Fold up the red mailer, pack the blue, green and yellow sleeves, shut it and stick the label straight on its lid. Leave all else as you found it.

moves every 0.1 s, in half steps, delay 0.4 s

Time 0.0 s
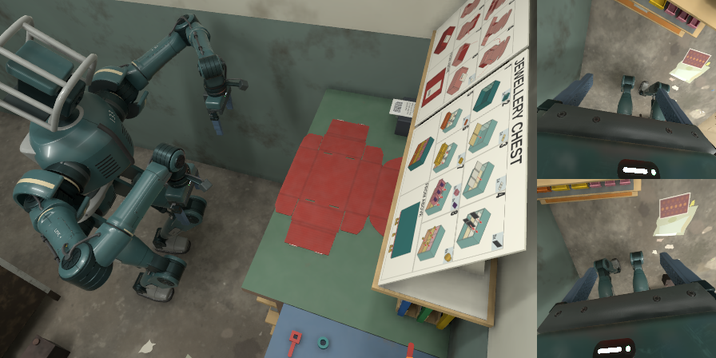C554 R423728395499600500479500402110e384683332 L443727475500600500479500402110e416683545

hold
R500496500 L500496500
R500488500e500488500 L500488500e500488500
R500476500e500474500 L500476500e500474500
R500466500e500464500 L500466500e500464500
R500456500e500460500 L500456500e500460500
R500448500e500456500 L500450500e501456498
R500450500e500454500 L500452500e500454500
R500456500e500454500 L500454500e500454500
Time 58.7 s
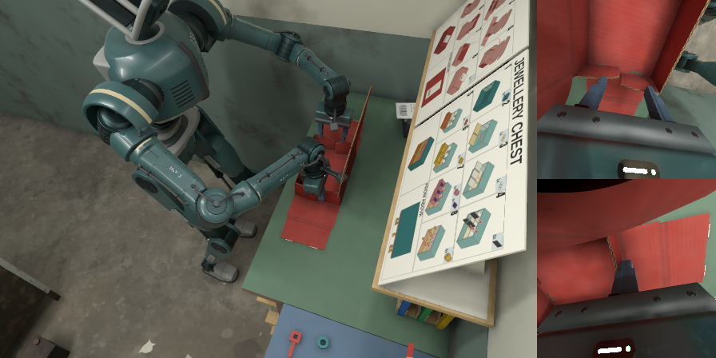C554 R518753413515599494464500407000e451693372 L530746464497600501407497535066e500699530

R537500503493498480500
R511500501498500495500
R477502496505500512500
R450504488510500524500
R442504468511500529500
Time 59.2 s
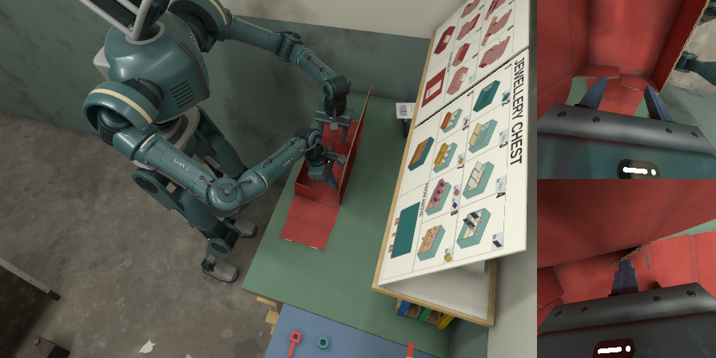C554 R530753420538591485464500407000e455694378 L530746464497600501407497535066e500700530

R449502451511500529500
R463498443509500525500
R474496444506500517500
R476494448504500509500e475488463
R479494456e476488466
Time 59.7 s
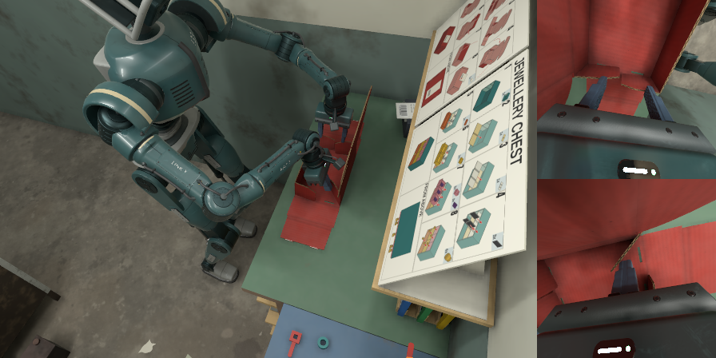C554 R520753416524597491464500407000e450693370 L530746464497600501407497535066e500700530

R488496473e485492478
hold
hold
hold
R486504467
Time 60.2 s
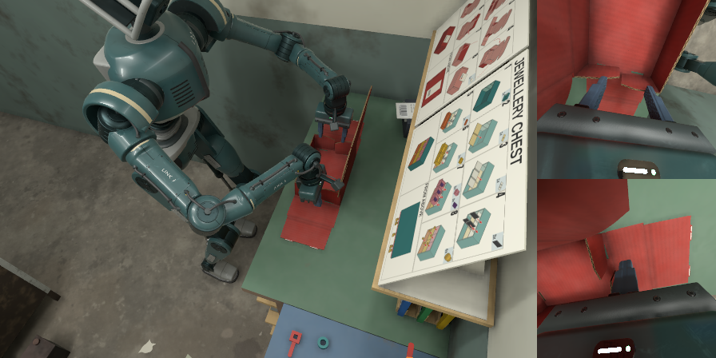C554 R512751402514599495464501407000e444691362 L530746464497600501407497535066e500699530

R468504434500496500500
R460504420500494500500 L493532505502502501500
R460504420499494502500
R461504423499494502500 L494530506
R461510423501496503500 L494530506502502501500
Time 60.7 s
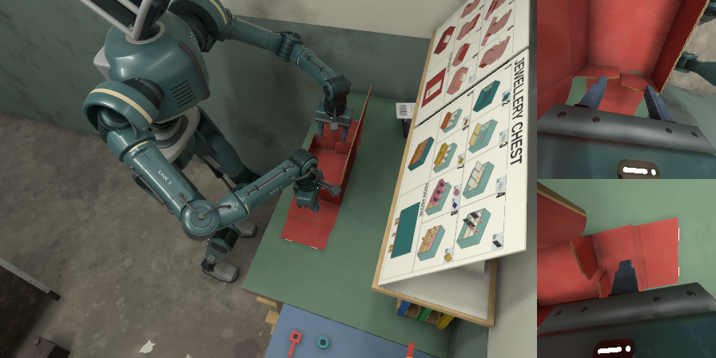C554 R509751395514599496465501406000e439690357 L530746464497600501407497535066e500700530

R467532436502496513500e471490482
R477552451502498522500 L494528506
R491538475501500514500
R498514492502500505500 L494528506503502499500
hold
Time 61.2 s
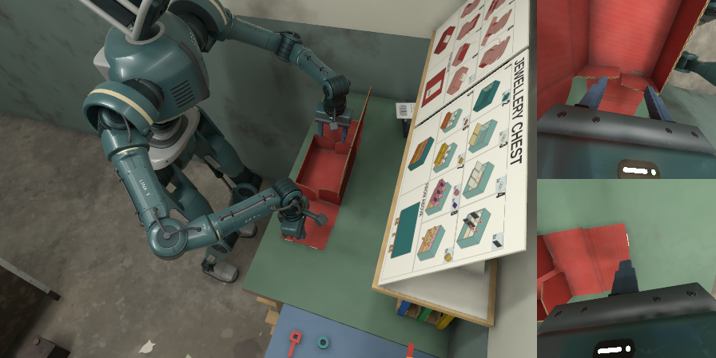C554 R498755375510599497470500405000e425687347 L530746464498600501407498536066e500699531

hold
R503504502499500502500
R506516506500498504500
R507526508501498507500
R505524507
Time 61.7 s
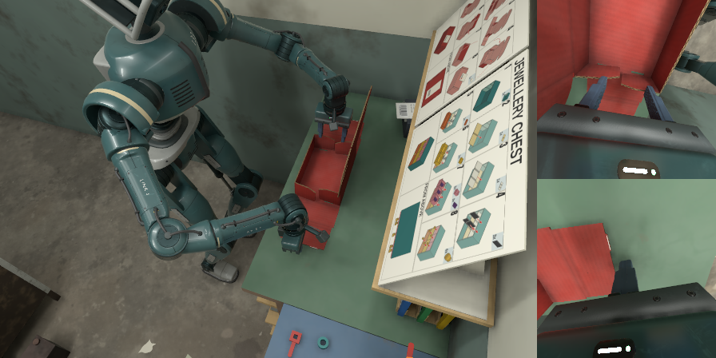C554 R496759371503600498471499404000e426688347 L530746464498600501407498536066e500699531

R503512504
hold
R503508504
R504506509
R507506516
